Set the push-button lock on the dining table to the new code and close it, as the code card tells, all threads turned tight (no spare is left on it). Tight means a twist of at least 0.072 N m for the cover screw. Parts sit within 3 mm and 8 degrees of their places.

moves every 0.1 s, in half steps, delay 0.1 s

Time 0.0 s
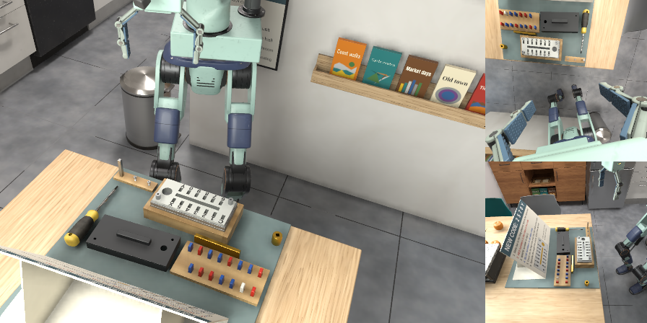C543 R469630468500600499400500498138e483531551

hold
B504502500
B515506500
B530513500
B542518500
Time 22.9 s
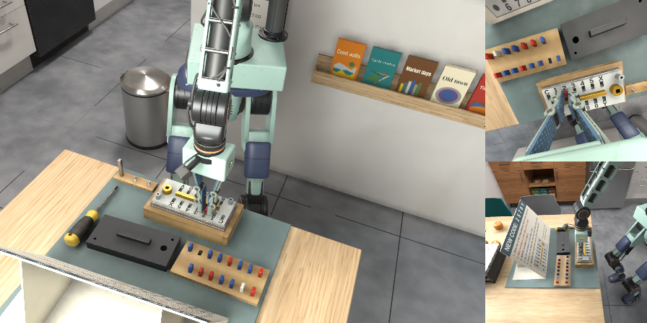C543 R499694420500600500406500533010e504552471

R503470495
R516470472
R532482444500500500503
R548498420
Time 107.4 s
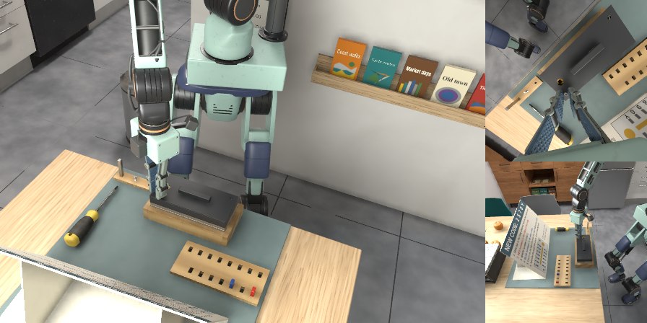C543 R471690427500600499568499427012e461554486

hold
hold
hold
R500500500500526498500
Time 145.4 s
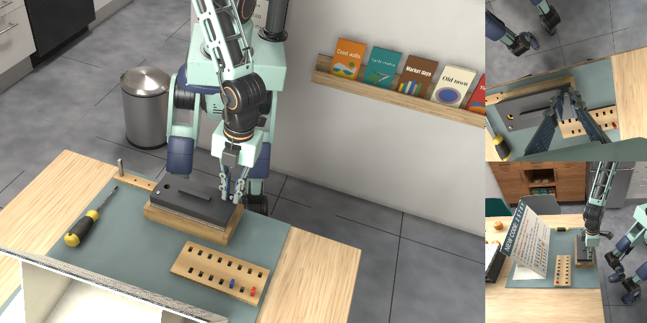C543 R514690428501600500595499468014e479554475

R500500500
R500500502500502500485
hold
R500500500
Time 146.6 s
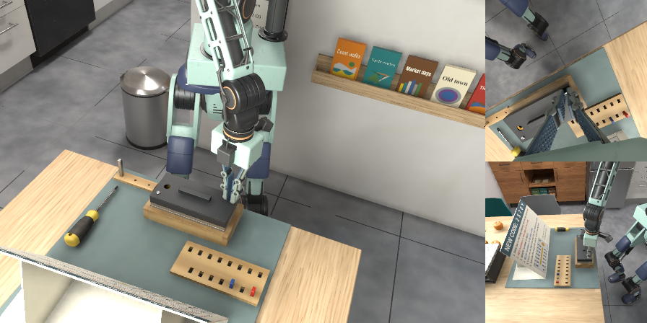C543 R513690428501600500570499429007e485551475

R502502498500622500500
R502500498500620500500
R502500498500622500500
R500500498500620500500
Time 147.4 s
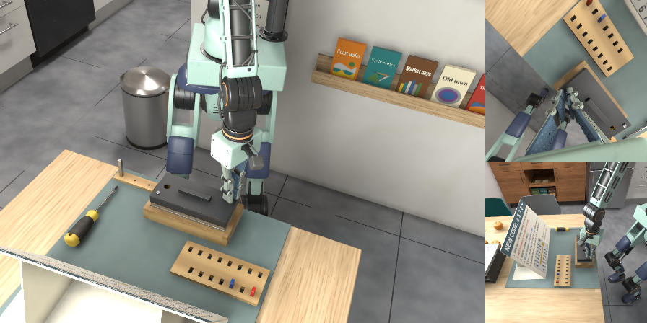C543 R513691428501600500416501446007e503548477

R500500498500622500500
R500500498498622500500
R500500498500618500500
R498500498500620500500
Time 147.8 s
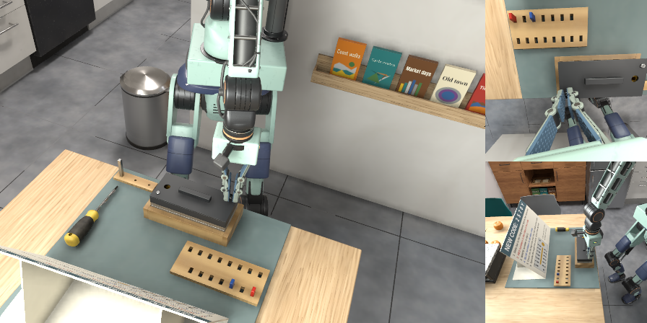C543 R513691428501600500405501532007e511548477

R498500498500620500500
R498500498500618502500
R498500498500620502500
R498500498500622502500
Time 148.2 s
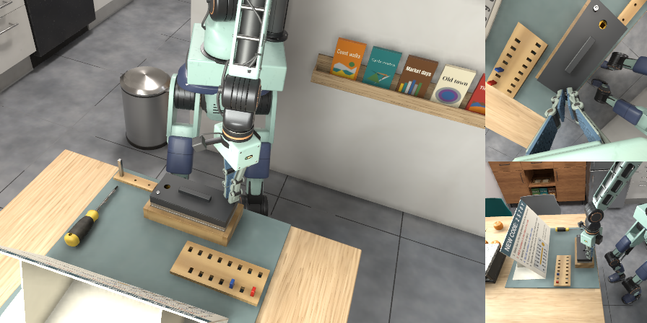C543 R513691428501600500466500594007e520549478

R500500500500620502500
R500500500500618502500
R500500500500618502500
R500500500500612502500
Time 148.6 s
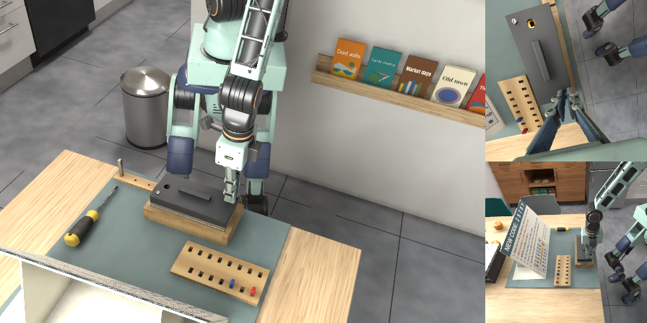C543 R513691428501600500552500585007e529551479

R500500500500570502500
R500500500500526500500
hold
hold
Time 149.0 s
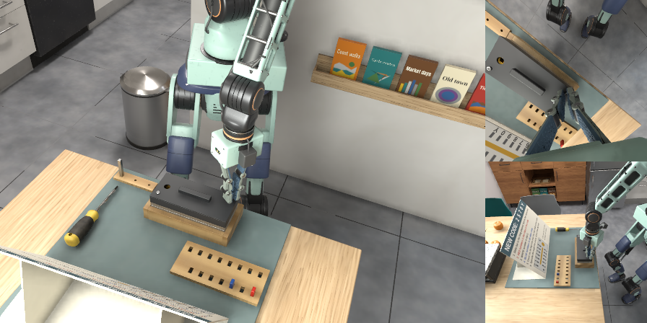C543 R513691428500600500583500556007e533552479

hold
R500498500500500500510
R500496500500500500507
hold
hold
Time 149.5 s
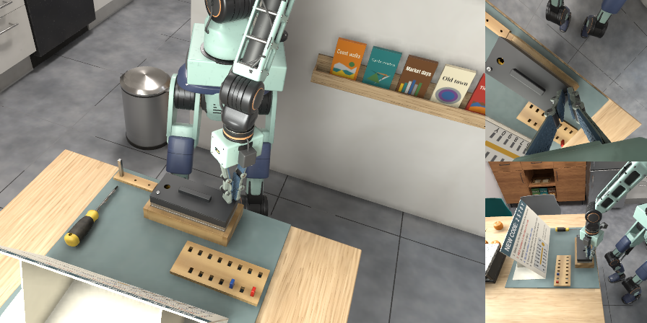C543 R513690427500600500583500556014e533552479

R500502502500492500500
R500500502500450500500
R498500500500406500500
R498500498500386500500
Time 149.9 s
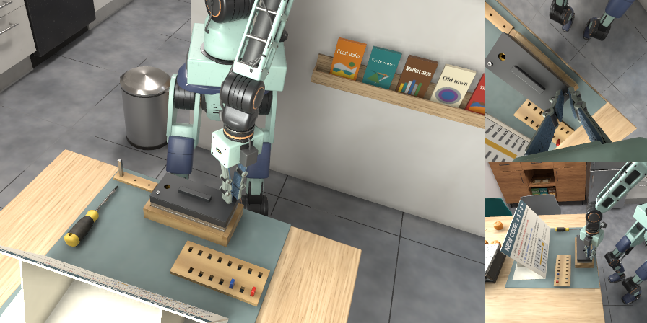C543 R513690428500600500558500582014e529551479

R500500498500382500500
R500498500500382500500
R500498500500382500500
R500500500500378498500
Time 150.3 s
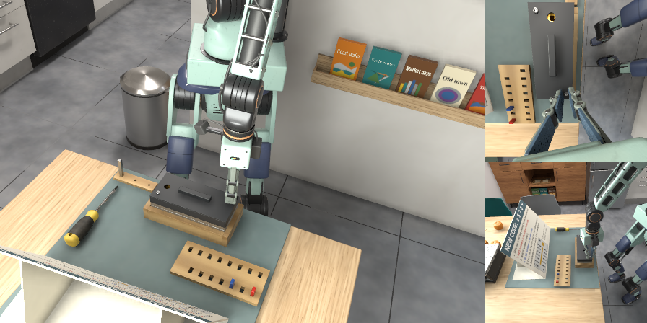C543 R513690427500600500484500599014e520548478

R500502500500382498500
R500500498500382500500
R500500500500382500500
R500500500500380500500
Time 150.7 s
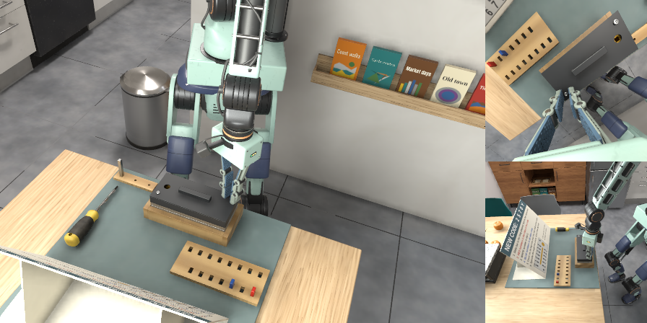C543 R513690427500600499413500550014e512547478

R500500500500380500500
R500500500500382500500
R500500500500380500500
R500502500500382500500
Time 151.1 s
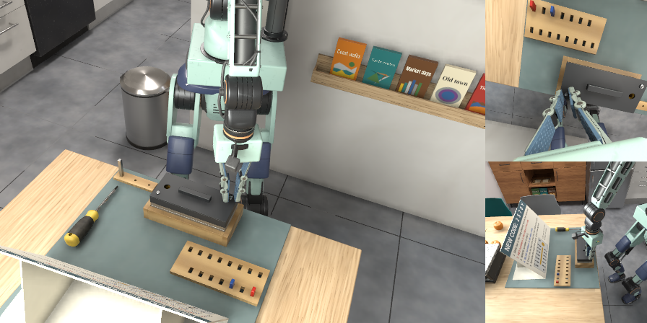C543 R513690427500600499407500463014e503547477

R500502500500382500500
R500500500500382500500
R500500500500380500500
R502500500500382500500
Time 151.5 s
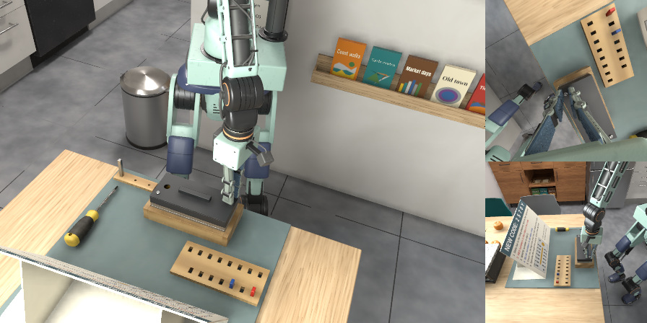C543 R513690427501600499471500404014e494549476

R502500500500380500500
R500500500500380500500
R500502502500380500500
R500502502500380500500
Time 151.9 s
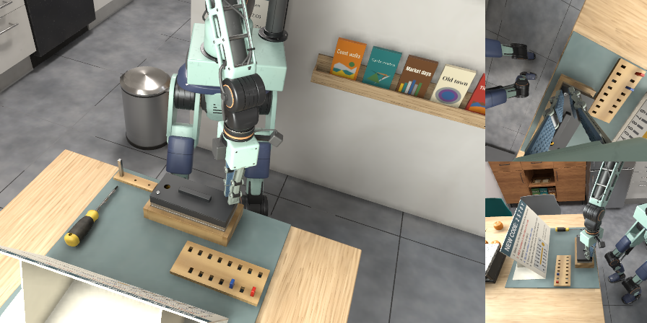C543 R514690427501600500556499417014e485551475

R500500500500390500500
R500500500500432500500
R500500500500474500500
hold
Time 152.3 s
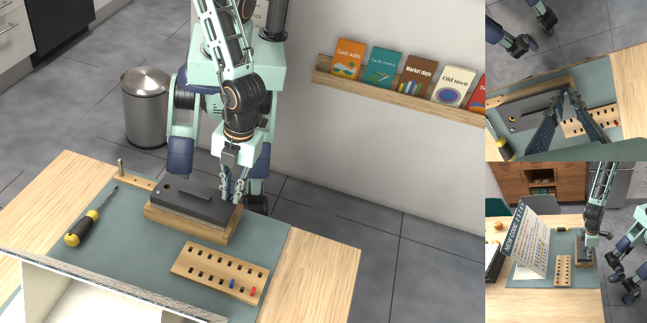C543 R514690427501600500595499468014e480553475

hold
R500500500500500500485
hold
hold
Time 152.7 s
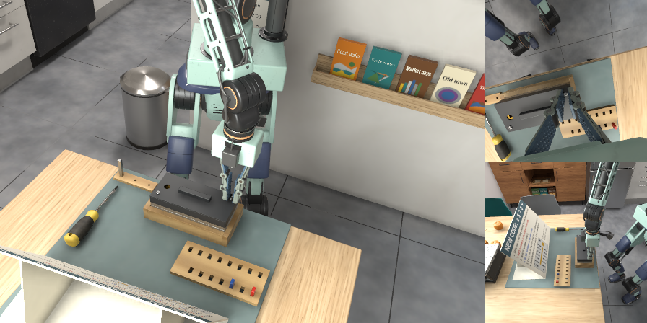C543 R514690428501600500595499468008e480553475

hold
hold
hold
R502500500500510500500
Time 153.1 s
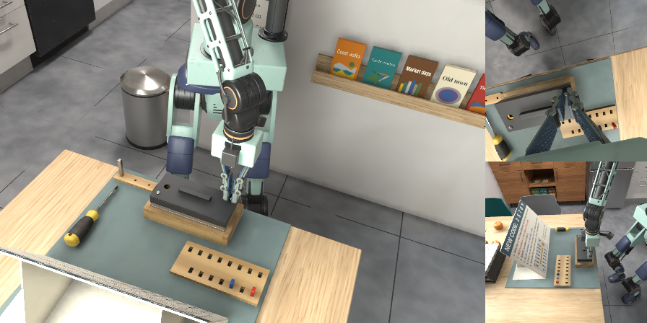C543 R514690428501600500595499468007e480553475

R500500500500550500500
R500502500500594500500
R500502500500616500500
R502502498500620500500
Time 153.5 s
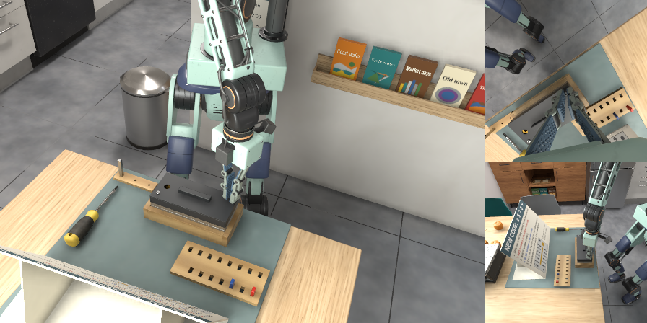C543 R513690428501600500561499421007e486551475

R502502498500618500500
R502502498500620500500
R500502498500620500500
R500502498500620500500
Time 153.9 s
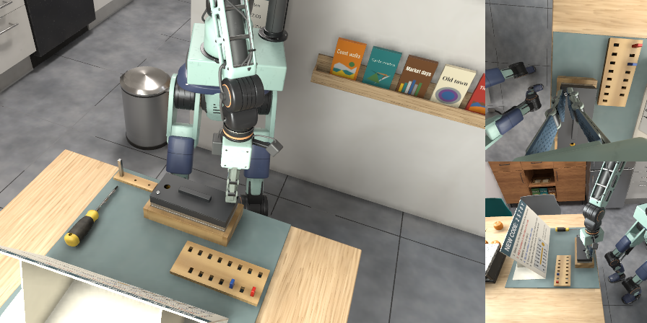C543 R513690428501600500477500403007e495549476

R500502498500620500500
R500502498500618500500
R500502498500620502500
R500502498500618502500
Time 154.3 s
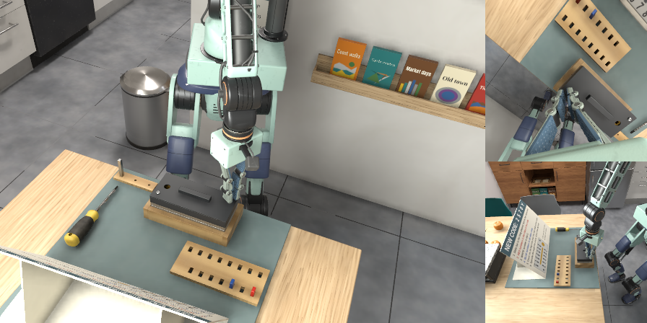C543 R513691428501600500410501457007e503548477

R500502498500618500500
R500502498500620500500
R500502498500620500500
R498500498500618500500
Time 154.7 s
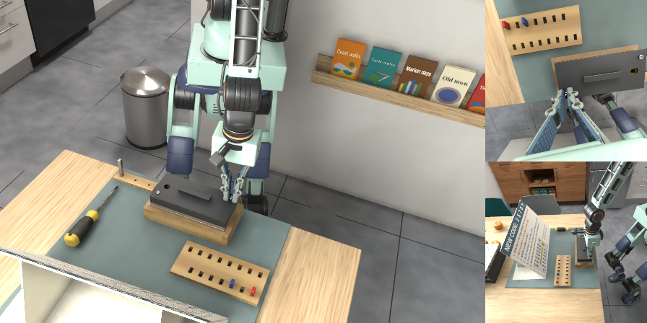C543 R513691428501600500409501542007e512548477

R498500498500620502500
R498500498500620502500
R498500500500622502500
R498500500500620502500
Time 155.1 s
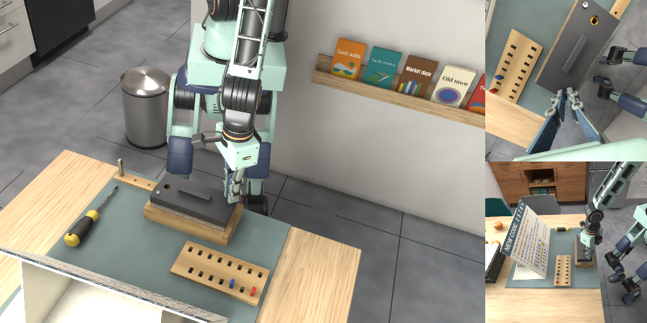C543 R513691428501600500477500597007e520549478

R500500500500620502500
R500500500500620502500
R500500500500618502500
R500500500500612500500
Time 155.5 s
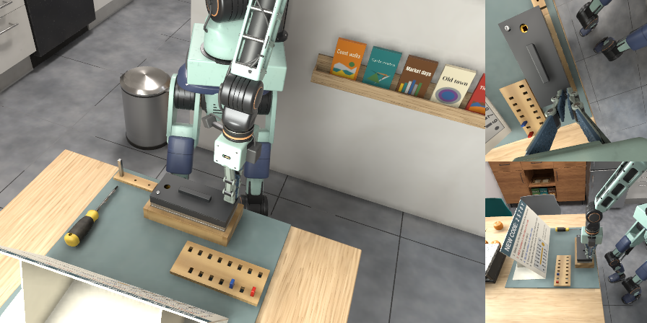C543 R513691428500600500562500579007e530551479

R500500500500570500500
hold
hold
hold
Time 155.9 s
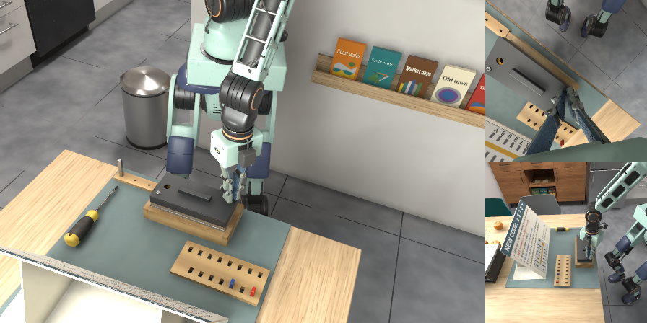C543 R513691428501600499583500556007e533552479

R500498500500500502500
R500496500500500502510
R500496500500500500507
hold
hold
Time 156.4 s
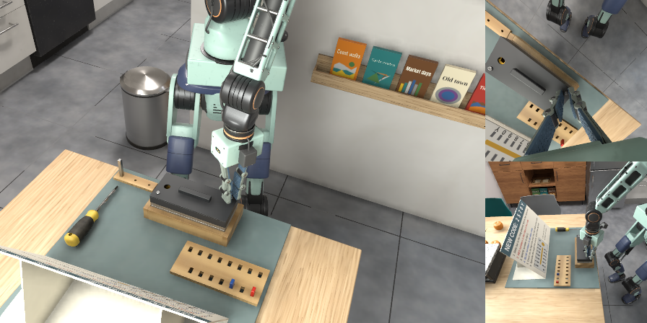C543 R513690427500600500583500556015e533552479

R500502502500492500500
R500500502500450500500
R498500500500406500500
R498500498500386500500
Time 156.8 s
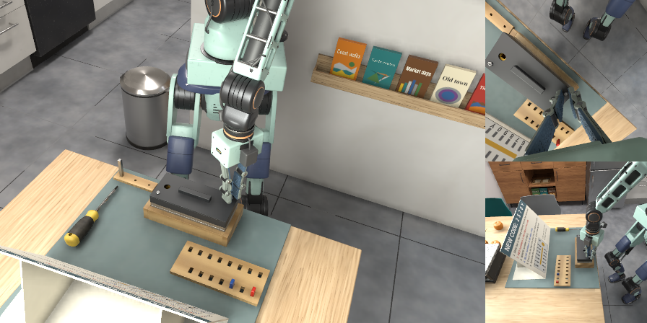C543 R513690428500600500566500575014e530551479

R500500498500382500500
R500498500500380500500
R500498500500380500500
R500500500500380500500
